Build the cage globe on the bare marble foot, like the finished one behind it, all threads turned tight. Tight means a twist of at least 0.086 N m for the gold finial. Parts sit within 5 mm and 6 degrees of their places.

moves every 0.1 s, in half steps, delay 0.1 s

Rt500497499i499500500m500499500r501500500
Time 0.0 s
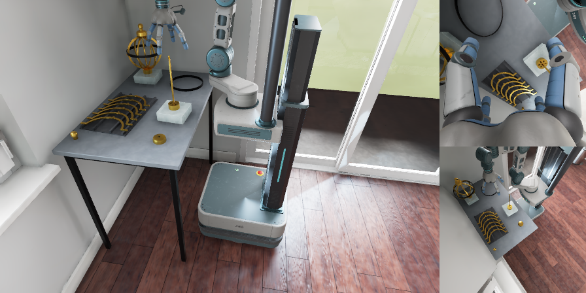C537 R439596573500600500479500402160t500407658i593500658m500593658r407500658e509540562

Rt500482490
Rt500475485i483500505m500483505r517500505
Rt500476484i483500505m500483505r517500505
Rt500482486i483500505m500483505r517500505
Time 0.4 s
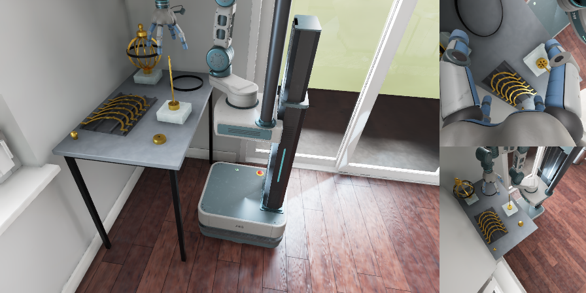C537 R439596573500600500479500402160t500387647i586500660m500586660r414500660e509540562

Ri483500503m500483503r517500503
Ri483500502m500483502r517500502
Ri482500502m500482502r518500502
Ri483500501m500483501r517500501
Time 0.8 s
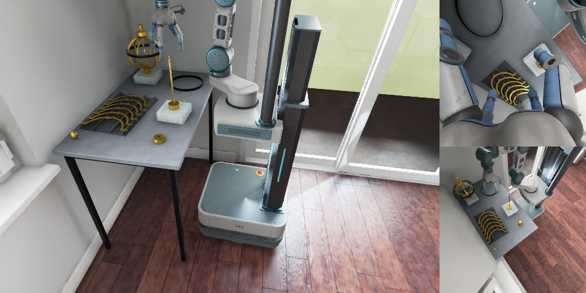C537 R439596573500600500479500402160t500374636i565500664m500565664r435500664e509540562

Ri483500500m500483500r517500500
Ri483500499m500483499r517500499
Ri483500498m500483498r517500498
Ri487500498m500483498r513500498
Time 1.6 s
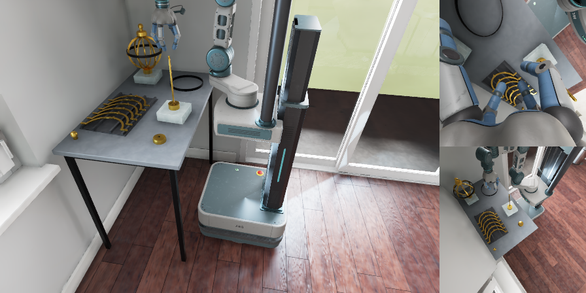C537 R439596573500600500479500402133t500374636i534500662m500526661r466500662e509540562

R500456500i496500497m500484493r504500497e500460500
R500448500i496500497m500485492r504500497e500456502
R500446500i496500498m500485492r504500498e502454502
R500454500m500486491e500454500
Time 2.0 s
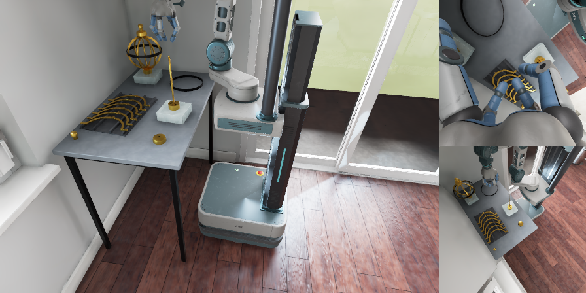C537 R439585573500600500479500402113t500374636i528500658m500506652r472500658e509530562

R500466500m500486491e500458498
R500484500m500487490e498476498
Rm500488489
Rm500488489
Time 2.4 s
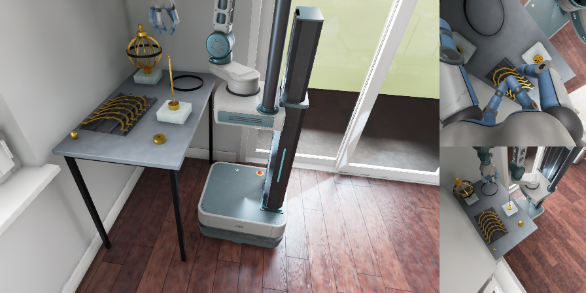C537 R439581573500600500479500402099t500374636i526500658m500492643r474500658e509524562

R500500500m500489488
Rm500491489
Rm500494491
Rm500496493
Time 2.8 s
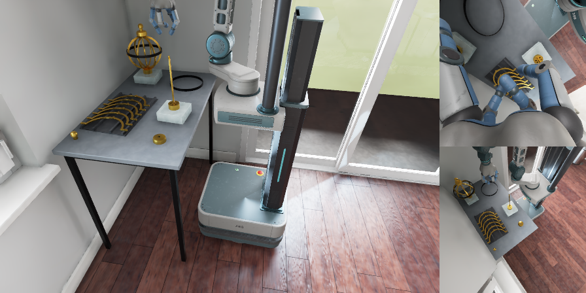C537 R439581573500600500479500402087t500374636i526500658m500480629r474500658e509524562

R500498500m500497494e502500510
R498496502m500498494e504498522
R499494504m500499495e507498531
R491502506498498502500m500499495e499500533
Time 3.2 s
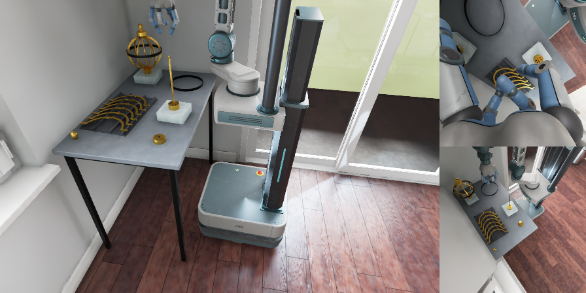C537 R439580573500600500479500402084t500374636i526500658m500477622r474500658e509524564

R477516510497492505500m500499495e486502529
R466528516495486507500m500499495
R460534519493484507500m500499495
R446544515493470517500m500500495
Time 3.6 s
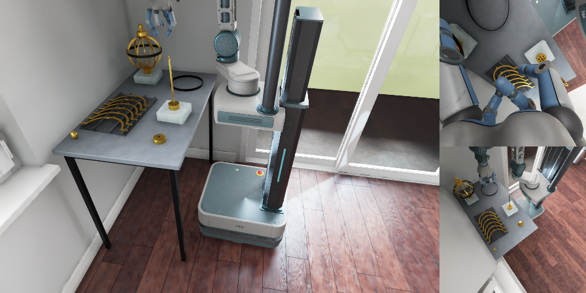C537 R434584575497600497486497401083t500374636i526500658m500476616r474500658e507524569

R424560508492454528500m500500495
R415570500498444535500m500500495
R414574492508440537500m500500495
R419576487520440537500m500500495
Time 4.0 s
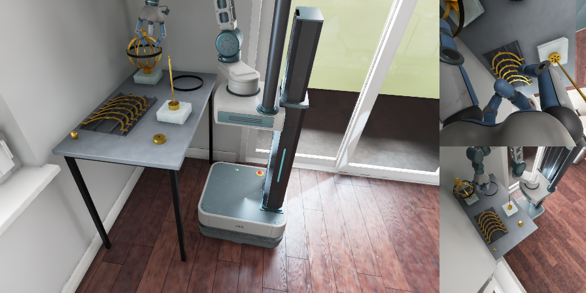C537 R415599575478597489527495404082t500374636i526500658m500475610r474500658e500526573

R425580486530442536500m500500495
R433586488538444532500m500500495
R444592491543446529500m500500495
R453600495547448525500m500501495
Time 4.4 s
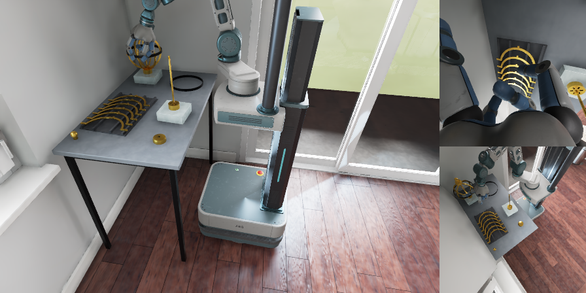C537 R402614573462592497558522422083t500374636i526500658m500476605r474500658e495527571

R460606500548448521500m500501495
R466610505547452517500m500501496
R475608508545456515500
R483598509538464512500
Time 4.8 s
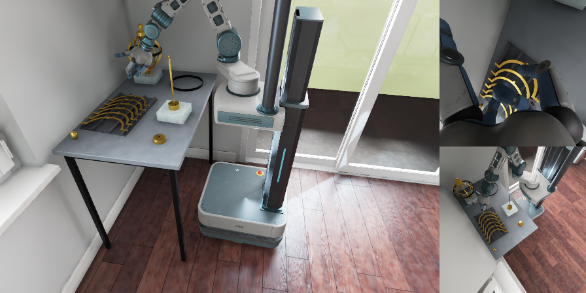C537 R393637574448585509575551459083t500374636i526500658m500476599r474500658e482531568

R493584507528474508500e446548491
R499566504517486505500
R500548502507494503500
R500528498
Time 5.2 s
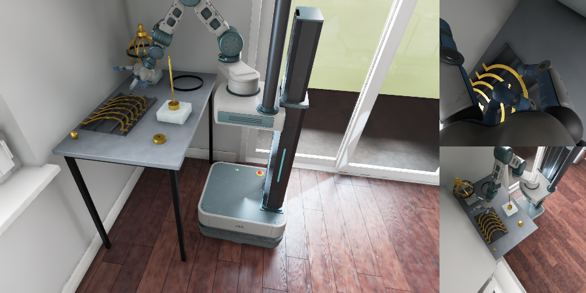C537 R391653575442580515578560481084t500374636i526500658m500477599r474500658e470540566

hold
hold
hold
hold
Ri496500500r504500500
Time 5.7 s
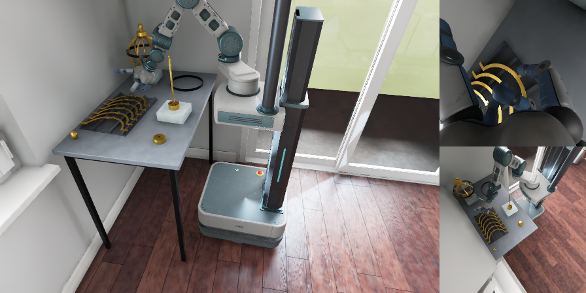C537 R391655575441580514578560481084t500374636i526500658m500477599r474500658e468542565

hold
hold
hold
hold
hold
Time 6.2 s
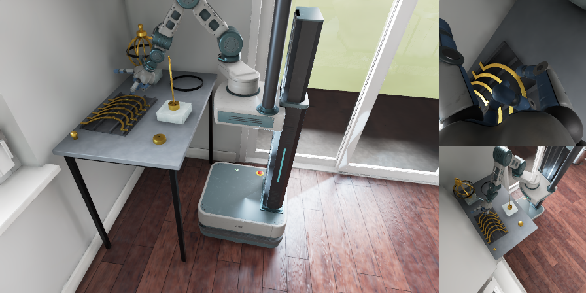C537 R391655575441580514578560481084t500374636i522500658m500477599r477500658e468542565

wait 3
R500518502
R498534502
R498542500
R500536500
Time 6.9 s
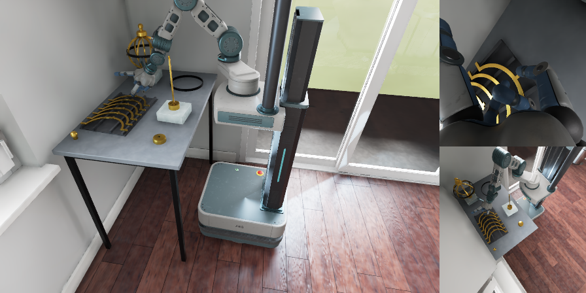C537 R391660575442580514578560481084t500374636i522500658m500477599r478500658e465545565

R500520500
R500506500
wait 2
Ri489500497r511500497
Ri488500496r512500496
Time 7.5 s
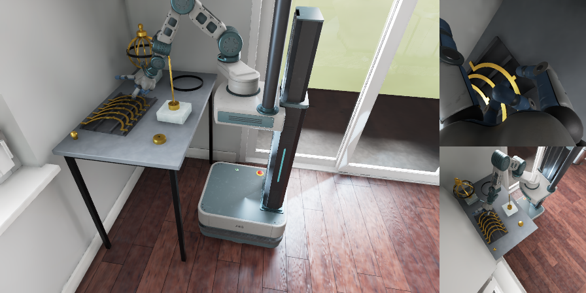C537 R391664575441580514578560481084t500374636i522500658m500477599r478500658e462548565

Ri488500496r512500496
Ri487500495r513500495
Ri486500493r514500493
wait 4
R500490500
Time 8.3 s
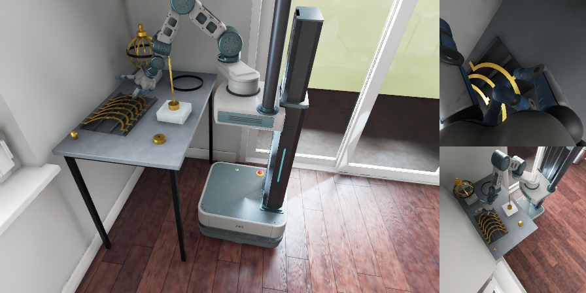C537 R391664575441580514578560481084t500374636i516500657m500477599r485500657e462548565

R500478500
R502464500
R500454500
R500454500
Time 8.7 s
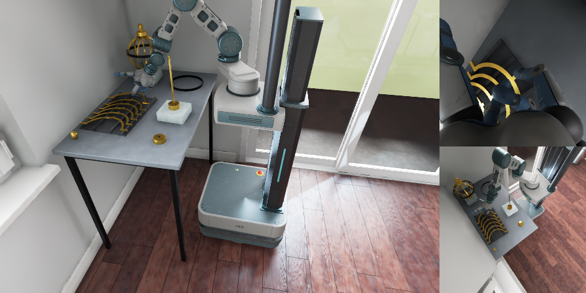C537 R391658575441580514577560481084t500374636i515500657m500477599r485500657e465545565

R500462500
R500478500
hold
hold
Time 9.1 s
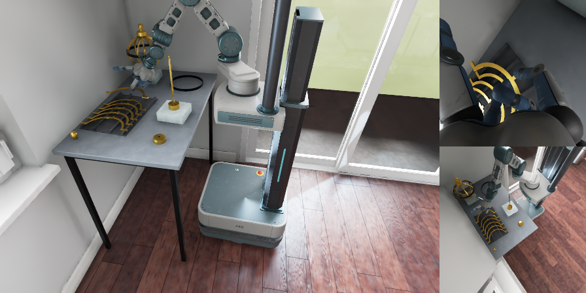C537 R391652575442580514578560481084t500374636i515500657m500477599r485500657e470540566

hold
R498484500496504501500
R498468498490510502500
R498448498480518503500
R497434496472526502500
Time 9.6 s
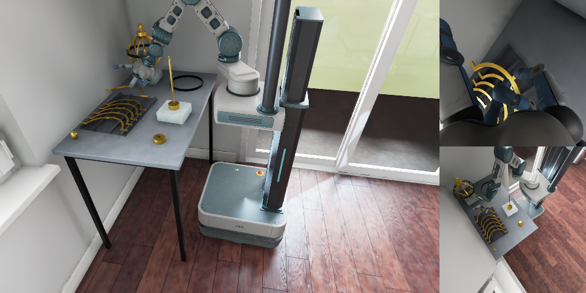C537 R391649575442580514577560476084t500374636i515500657m500477599r485500657e472538566

R496420499458536505500
R496412499448544504500
R498410502440550506500
R501412506436552506500
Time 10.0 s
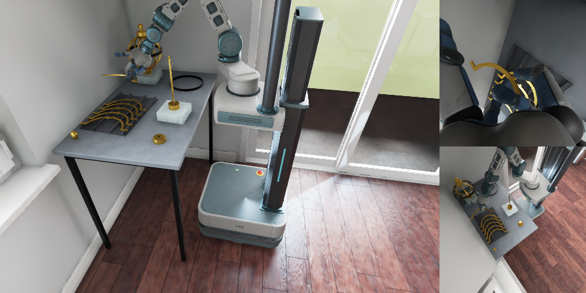C537 R390633574442581505565550442084t500374636i515500657m500477599r485500657e482532570

R502412512434552507500
R503408518434552505500
R504404522436550502500
R504400526438548502500
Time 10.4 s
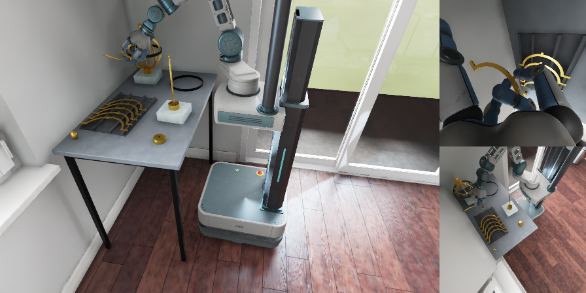C537 R391614576438578491533515407084t500374636i515500657m500477599r485500657e493528574

R504392528441546499500
R503388530447544496500
R497392529458540493500
R492404524468536489500e495502509
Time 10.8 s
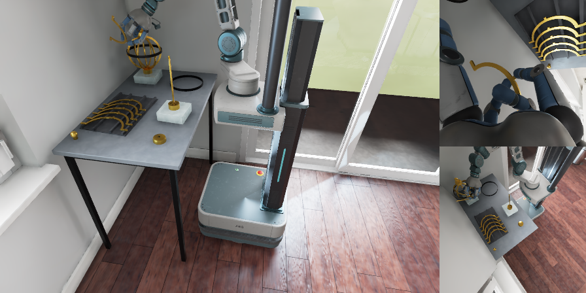C537 R391591581434573481499474404084t500374636i515500657m500477599r485500657e501526577

R488426516478530489500
R488450512484524490500
R491476506493514495500
R494492501498504498500
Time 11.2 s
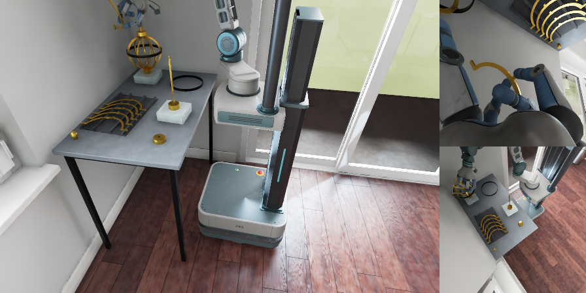C537 R390575585436575483475458413084t500374636i515500657m500477599r485500657e498527578

hold
R500500500
hold
B498500502
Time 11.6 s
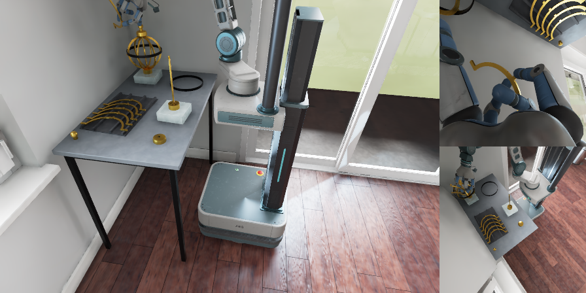C537 R389574586436575483472458414084t500374636i515500657m500477599r485500657e498527578

B490500507
B480500515
B470499524
R502498498 B461499531
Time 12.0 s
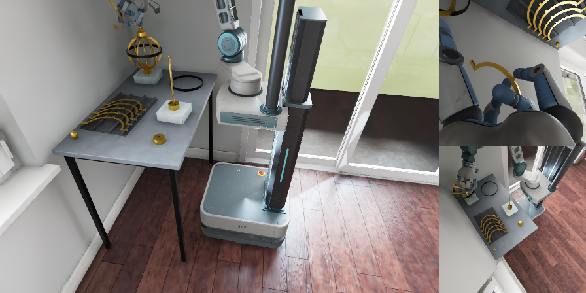C537 R392574582437575482474458413084t500374636i515500657m500477599r485500657e501527576

B453498535
B446498539
B440498543
R502498498 B437497546
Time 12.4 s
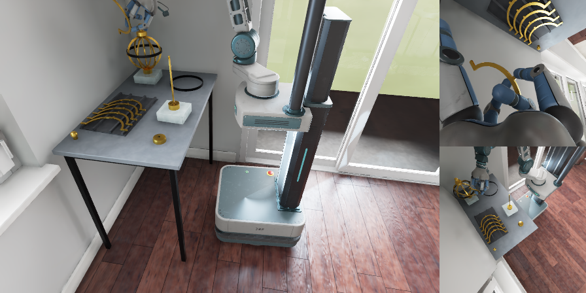C537 R407574561439575475484458411084t500374636i515500657m500477599r485500657e516527568

B435497549
B435497548
B436497546
B439497544
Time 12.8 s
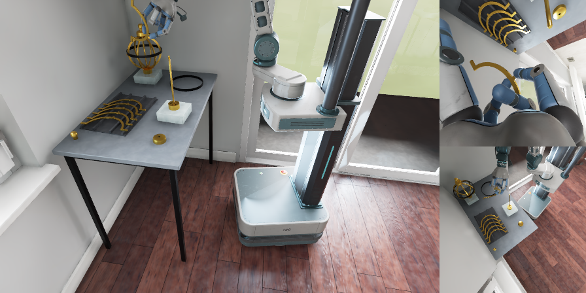C537 R432574536443575466497458409084t500374636i515500657m500477599r485500657e539527559

B444498540
B450498535
R498500502 B458498531
B467499525
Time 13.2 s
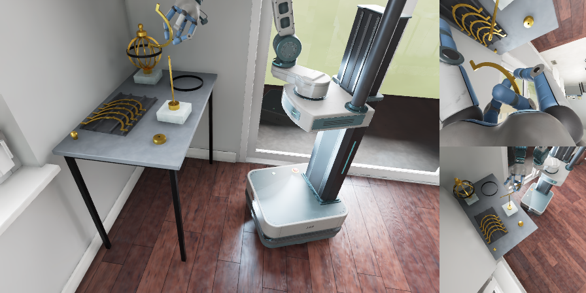C537 R460574517449575459510458410084t500374636i515500657m500477599r485500657e564527554

B477499516
R497502505 B487499508
hold
hold
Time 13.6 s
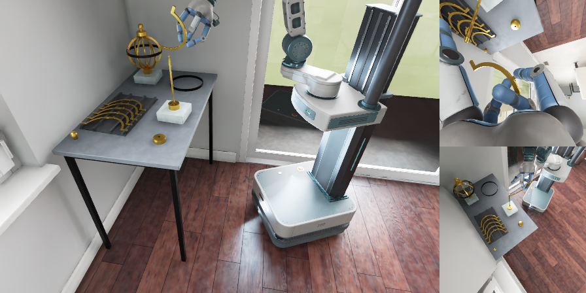C537 R469573512450575457514458411084t500374636i515500657m500477599r485500657e569527554

hold
hold
R499510494498502500500 B500500500
R498522486496504499500
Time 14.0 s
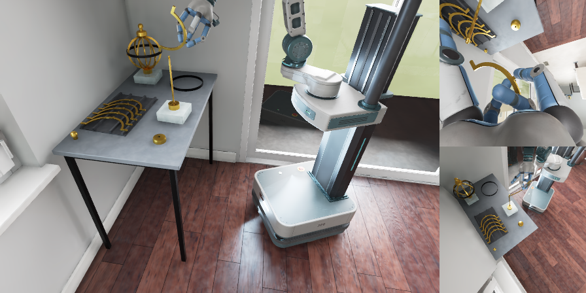C537 R469574513450575457514458411084t500374636i515500657m500477599r485500657e569527554

R503538481487510496500
R509550482478518491500
R519562491468528487500
R524572500461536482500
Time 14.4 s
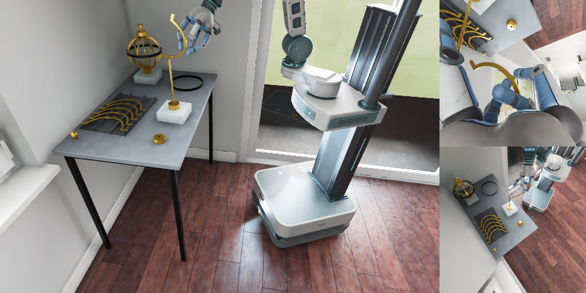C537 R470583509449572453503447415084t500374636i515500657m500477599r485500657e571526555

R527586506454538481500
R522596511454538481500
R508600513458534480500
R494594515467528483500
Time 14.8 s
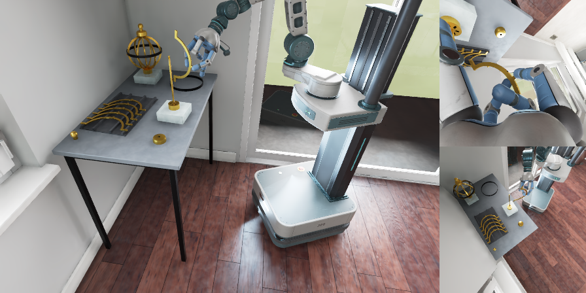C537 R474601510445563446473425440084t500374636i515500657m500477599r485500657e569528558

R481580521478520489500
R474560527485512494500
R474538525493506497500
R479522522498502498500
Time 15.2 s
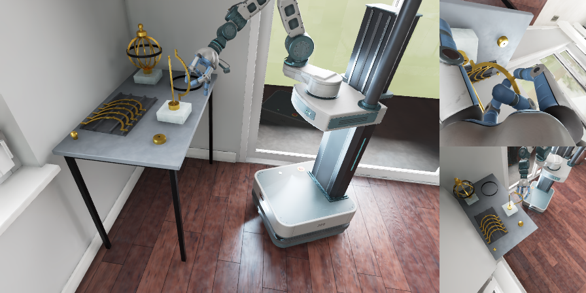C537 R471616514443559443460420456084t500374636i515500657m500477599r485500657e560532560

R489508510
R497502505
hold
hold
